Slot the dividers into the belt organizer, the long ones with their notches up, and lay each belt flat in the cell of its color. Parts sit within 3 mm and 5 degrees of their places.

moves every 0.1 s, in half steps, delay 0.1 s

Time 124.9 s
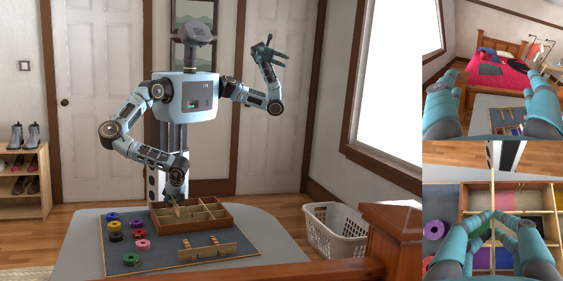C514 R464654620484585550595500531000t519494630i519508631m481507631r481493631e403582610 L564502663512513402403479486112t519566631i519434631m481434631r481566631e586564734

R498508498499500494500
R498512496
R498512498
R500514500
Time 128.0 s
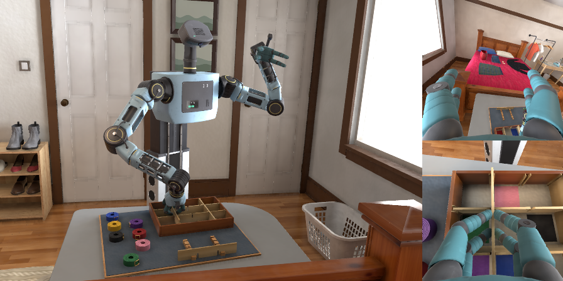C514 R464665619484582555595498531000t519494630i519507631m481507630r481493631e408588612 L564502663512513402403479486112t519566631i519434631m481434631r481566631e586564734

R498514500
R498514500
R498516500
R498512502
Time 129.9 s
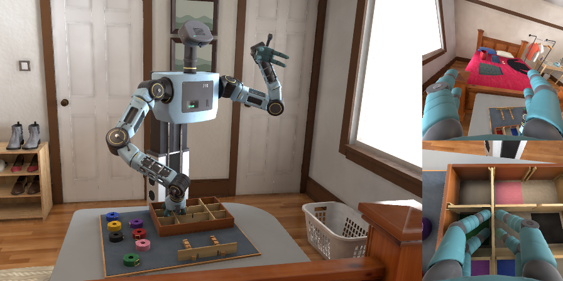C514 R464668618483582555595498531006t519490631i519512631m481512631r481489631e409589613 L565502663512513402403479486112t519566631i519434631m481434631r481566631e586564734

R498426502r500499500
R502416496500504500500t500498500m500501500
R507422487498510500500i500501500
R515440472494520503500r500499500
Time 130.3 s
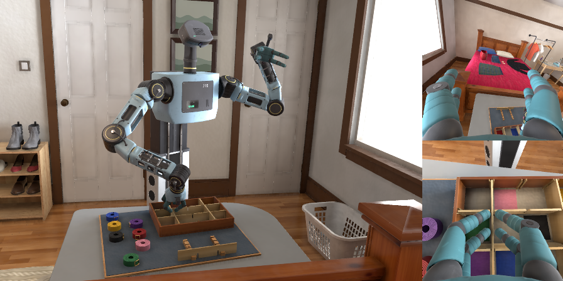C514 R464658618484582554595498531007t519489631i519512631m481512631r481488631e405585611 L564502663512513402403479486112t519566631i519434631m481434631r481566631e586564734

R525466455489530507500
R533486442485538510500
R538496435483542510500
R538500433483544508500
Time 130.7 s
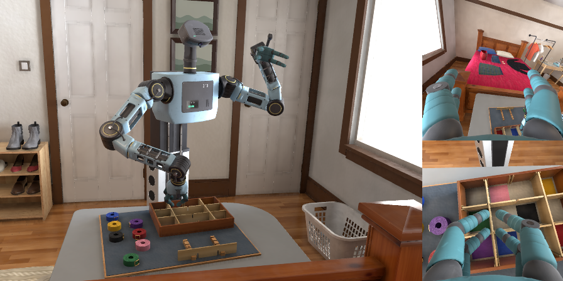C514 R469651610490585551599504514009t519488631i519513631m481512631r481487631e406583608 L564502663512513402403479486112t519566631i519434631m481434631r481566631e586564734

R538500433483546508500
R536502433481546508500
R538500433481546508500
R538500433481544508500
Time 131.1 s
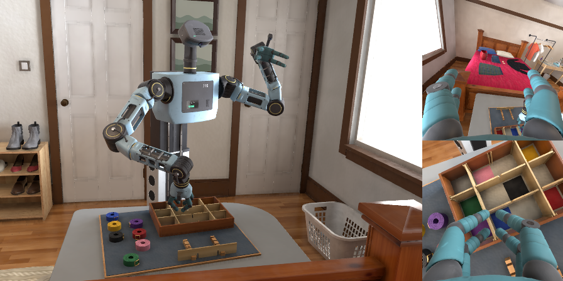C514 R475651598498590544599509487009t519488631i519513631m481512631r481487631e411584607 L564502663512513402403479485112t519566631i519434631m481434631r481566631e586564734

R538500435481544508500
R538500435481544508500
R538502435481546508500
R538502435481544508500
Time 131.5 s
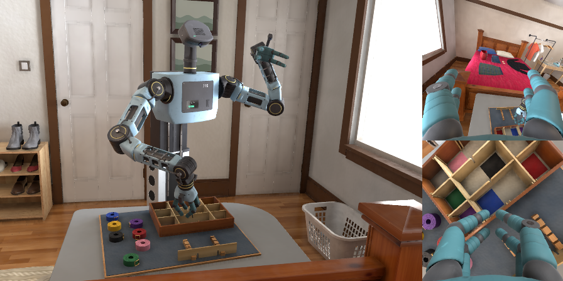C514 R481651588502593536592511464009t519488631i519513631m481512631r481487631e415585606 L565502663512513402403479485112t519566631i519434631m481434631r481566631e586564734

R538500435481544510500
R538500435481544510500
R538500435481546508500
R540500435481546508500
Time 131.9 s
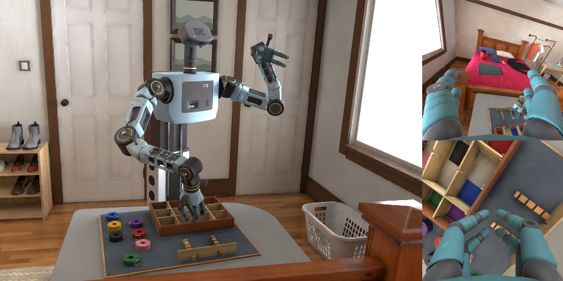C514 R489652575505597524577512437009t519488631i519513631m481512631r481487631e424586604 L564502663512513402403479485112t519566631i519434631m481434631r481566631e586564734

R540500433481544508500
R540500433481544510500
R538502435479544511500
R538506435479544509500
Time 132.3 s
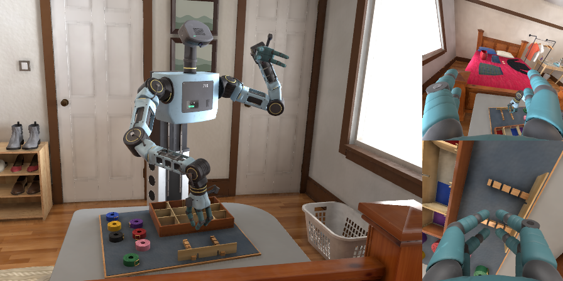C514 R496652563504599513557508418009t519488631i519513631m481512631r481487631e435586603 L564502663512513402403479485112t519566631i519434631m481434631r481566631e586564734

R539514437479542509500
R533528444483538508500
R523546461489526505500
R512550478492516503500
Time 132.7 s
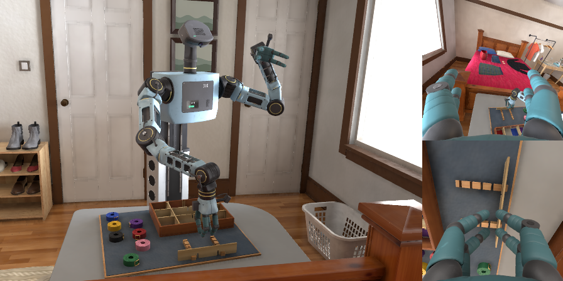C514 R501655553501600503538503408009t519488631i519513631m481512631r481487631e445584602 L565502663512513402403479485112t519566631i519434631m481434631r481566631e586564734

R503534492
hold
hold
hold
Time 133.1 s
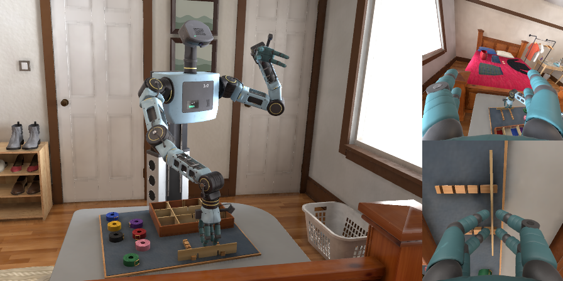C514 R503661550500600500531501405009t519488631i519513631m481512631r481487631e452583603 L565502663512513402403479485112t519566631i519434631m481434631r481566631e586564734

hold
R496514502
R496526502498498500500
R497534504
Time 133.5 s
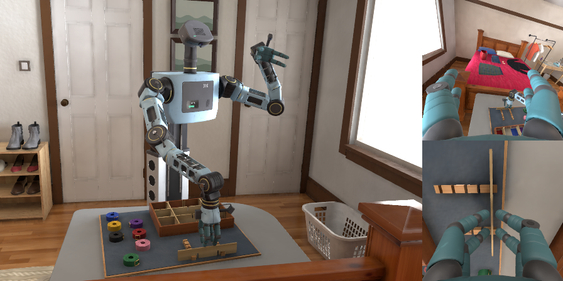C514 R503663550500600500531500405009t519488631i519513631m481512631r481487631e453583604 L565502663512513402403479485112t519566631i519434631m481434631r481566631e586564734

R497532504
R498522502
R498510502
hold
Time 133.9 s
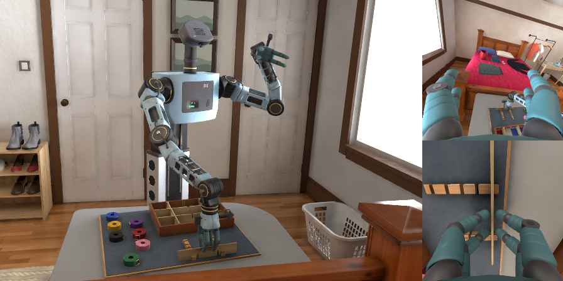C514 R503668550500600499532500405009t519488631i519513631m481512631r481487631e457583605 L565502663512513402403479485112t519566631i519434631m481434631r481566631e586564734

hold
hold
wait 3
R497496504
hold
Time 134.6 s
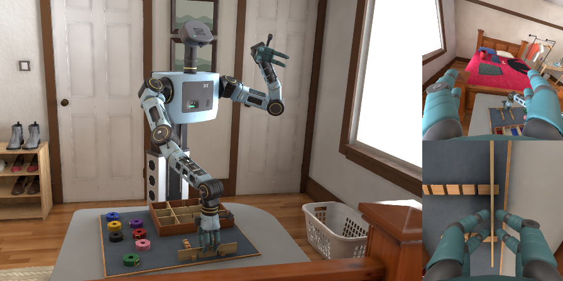C514 R503668550500600499532499405009t519488631i519513631m481512631r481487631e457583605 L565502663512513402403479486112t519566631i519434631m481434631r481566631e586564734

R496498502
hold
hold
hold
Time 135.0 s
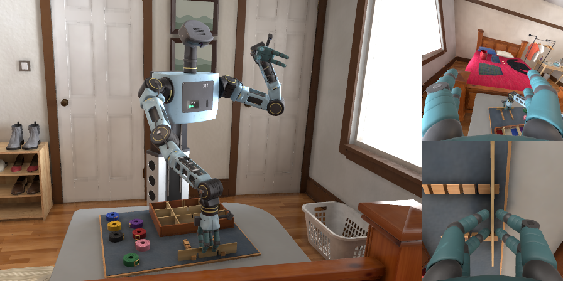C514 R502668550500600499532499405009t519488631i519513631m481512631r481487631e457583605 L565502663512513402403479486112t519566631i519434631m481434631r481566631e586564734

Rt500504500i500496500m500496500r500505500
hold
Ri500496500m500496500r500505500
Rt500504500i500495500m500496500r500505500
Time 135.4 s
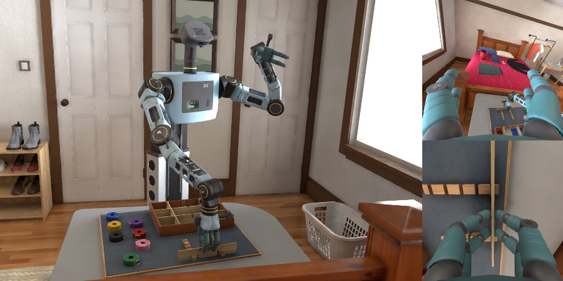C514 R502668550500600499532499405002t519491631i519510631m481509631r481491631e457583605 L565502663512513402403479486112t519566631i519434631m481434631r481566631e586564734

Rt500501500i500499500m500499500r500501500
Rt500506497i500489495m500489495r500512494
Rt500514492i500478487m500478487r500523486
Rt500519489i500470481m500470481r500530480
R498480502t500517490m500472481
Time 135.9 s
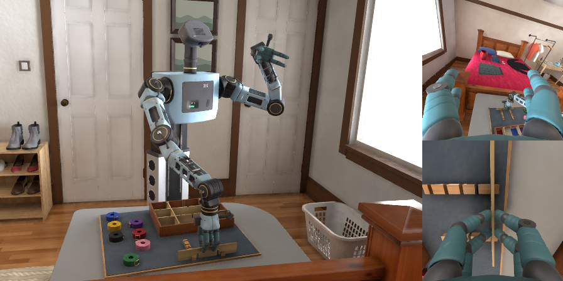C514 R502668550500600499532499405000t519493630i519508630m481508630r481493631e457583605 L565502663512513402403479486112t519566631i519434631m481434631r481566631e586564734

R498450502i500472482m500472482
R497418510502504500500
R493394523502512498500
R485400540502524498500e418506488
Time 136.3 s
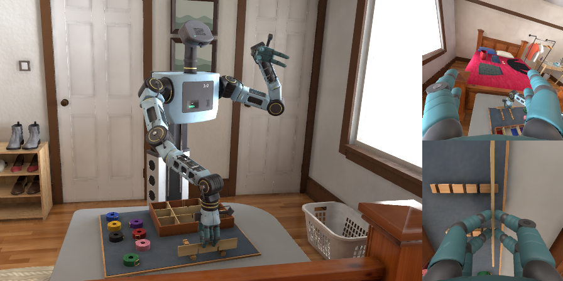C514 R503662551500600499532499405000t519494629i519507630m481507630r481493630e451584604 L565502663512513402403479486112t519566631i519434631m481434631r481566631e586564734

R479430559500536498500e417512498
R476466571500544500500
R477490579500548498500
R478500581502548498500
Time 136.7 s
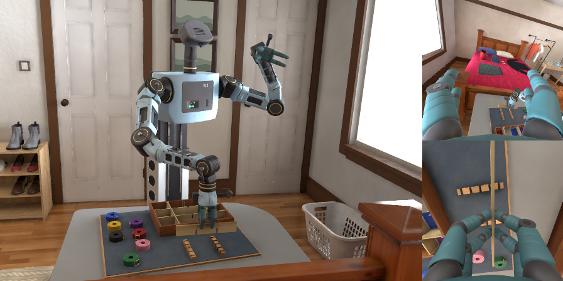C514 R500648560501600499511498401000t519494629i519507630m481507630r481493630e434587604 L564502663512513402403479486112t519566631i519434631m481434631r481566631e586564734

R478504581502548498500
R478504581502548498500
R478504581500550498500
R477504579500550498500
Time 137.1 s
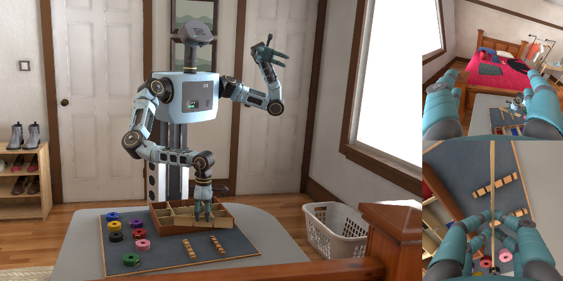C514 R497649572502600498487499401000t519494629i519507630m481507630r481493630e427591608 L565502663512513402403479486112t519566631i519434631m481434631r481566631e586564734

R475504580500548498500
R475504580500548498500
R477504579500548498500
R477504579500548498500
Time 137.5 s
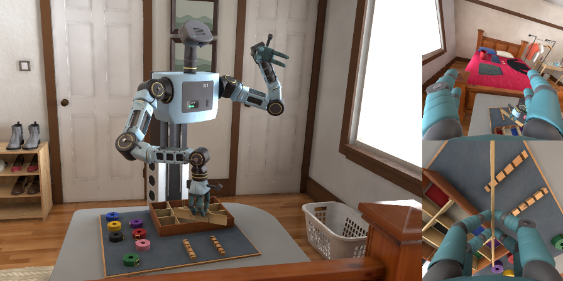C514 R492650587503600496456498410000t519494629i519507630m481507630r481493630e418595615 L565502663512513402403479486112t519566631i519434631m481434631r481566631e586564734

R477506579502548498500
R477504579502548498500
R477504579500548498500
R477504579500548498500
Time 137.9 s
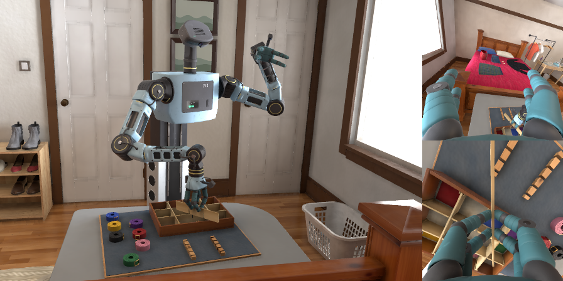C514 R489651600503600496433499426000t519494629i519507630m481507630r481493630e412598623 L565502663512513402403479486112t519566631i519434631m481434631r481566631e586564734

R477504579500548498500
R477504579500548500500
R477504579500548498500e480512551
R481504573500544498500
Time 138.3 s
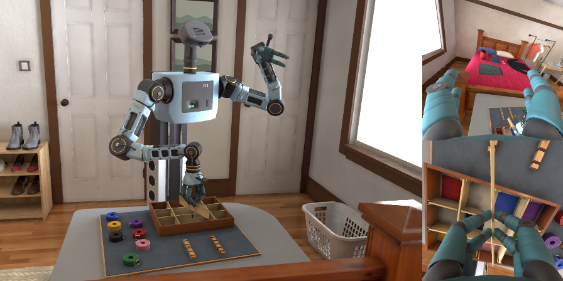C514 R485651613503600494415499448000t519494629i519507630m481507630r481493630e408601632 L565502663512513402403479486112t519566631i519434631m481434631r481566631e586564734

R483504560500538498500
R487502542500526500500
R491502523
hold
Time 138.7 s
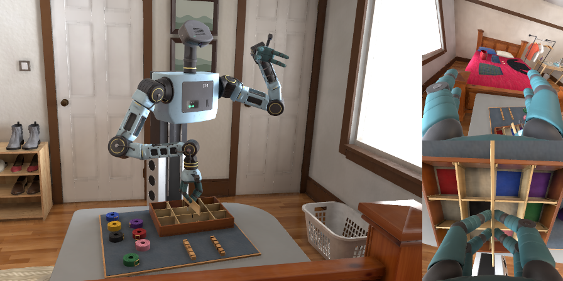C514 R483652623502600493406500466000t519494629i519507630m481507630r481493630e406602638 L565502663512513402403479486112t519566631i519434631m481434631r481566631e586564734

hold
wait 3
Rt500516492i500472481
R500500500
hold
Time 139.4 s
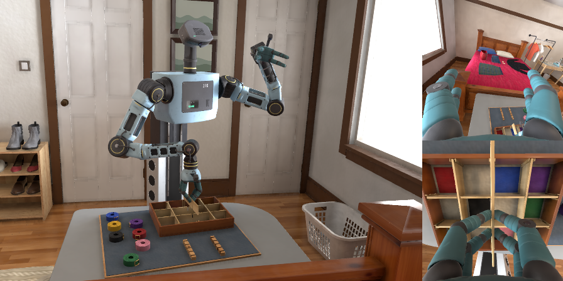C514 R483652623502600494406500467000t519494629i519507630m481507630r481493630e406602638 L565502663512513402403479486112t519566631i519434631m481434631r481566631e586564734

R500500500
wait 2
R498502500
R498506502500502504500
R500512504501502506500
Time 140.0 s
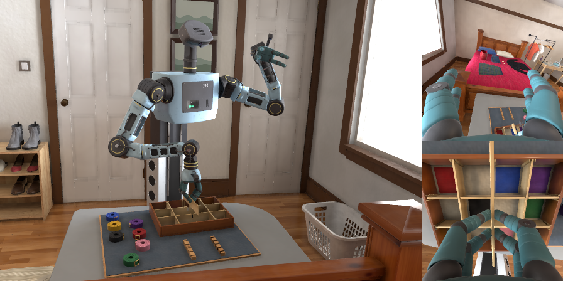C514 R483653623502600494406500467000t519493630i519507630m481507630r481493630e406602638 L565502663512513402403479486112t519566631i519434631m481434631r481566631e586564734

R500514504
R500514502
R498514502
R498512502
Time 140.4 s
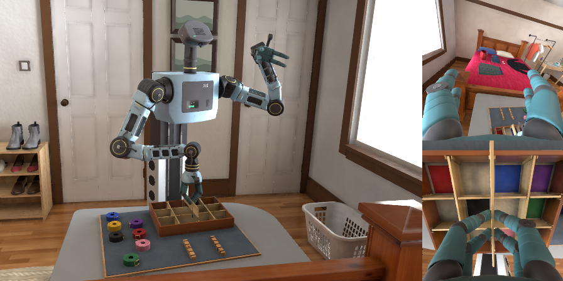C514 R483655623499600494405497468000t519493630i519507630m481507630r481493630e408603639 L565502663512513402403479485112t519566631i519434631m481434631r481566631e586564734

R497512504
R497512504
R498514502504500502500
R500514500508500503500
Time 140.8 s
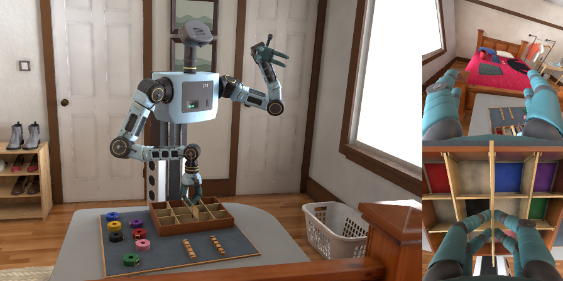C514 R483658624499600494405497468000t519493630i519507630m481507630r481493630e408603639 L565502663512513402403479486112t519566631i519434631m481434631r481566631e586564734

R500514498508500503500
R500514496506500503500
R500514496504500502500
R500512498
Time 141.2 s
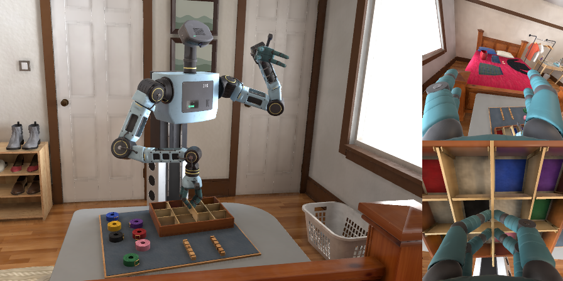C514 R483660624497600499405497468000t519493630i519507630m481507630r481493630e409604639 L565502663512513402403479485112t519566631i519434631m481434631r481566631e586564734

R500514500502500500500
R498514500
R498514500
R498514500
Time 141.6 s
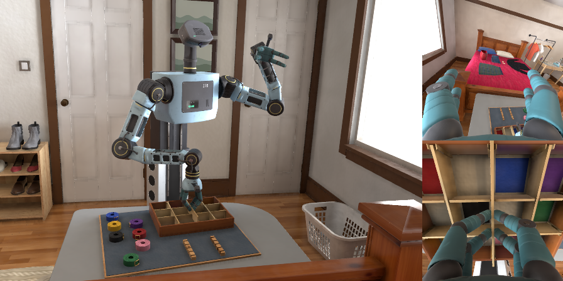C514 R483663623497600500405497468000t519493630i519507630m481507630r481493630e410604639 L565502663512513402403479486112t519566631i519434631m481434631r481566631e586564734

R500514502
R500514502
R498514502
R498514502
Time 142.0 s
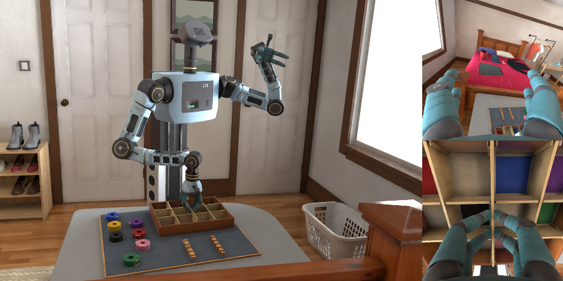C514 R483665623497600500405497468000t519493630i519507630m481507630r481493630e410604640 L565502663512513402403479486112t519566631i519434631m481434631r481566631e586564734

R498514500
R500510500
hold
R498500500
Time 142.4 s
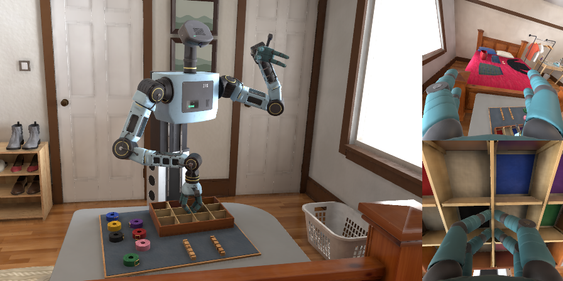C514 R483667623497600500405497468000t519493630i519507630m481507630r481494630e410605640 L565502663512513402403479486112t519566631i519434631m481434631r481566631e586564734

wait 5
Rt500508496i500479487m500479487r500521487
Rt500487502i500505499m500505499r500495499
Rt500485503i500508502m500509502
R500500502t500484503i500512504m500512504r500495499
